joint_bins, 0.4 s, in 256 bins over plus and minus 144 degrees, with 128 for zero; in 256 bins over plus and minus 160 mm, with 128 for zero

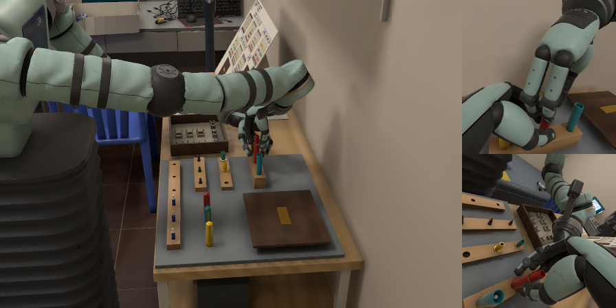R joints 80 15 -58 32 138 -102 -61, 552 -12 97, 1 0 -100, -49 87 0, 17, tips 13 24 104, 20 54 105, 5 54 105. L joints 32 15 -24 86 58 -50 58, 551 -5 67, 0 -82 -57, -100 1 0, 17, tips 12 -25 104, 20 -54 105, 5 -54 105. Torso joints 285. Base. Camera 392 -1082 661, 8 87 -48, 100 -9 0

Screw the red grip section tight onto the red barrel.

124 136 126 146 119 145 143 16 128 130 128 128 124 128 128 124 128 128 128 128 128 128 128 128 0 127 126 128 128 131 128 128 131 128 128 128 128 128
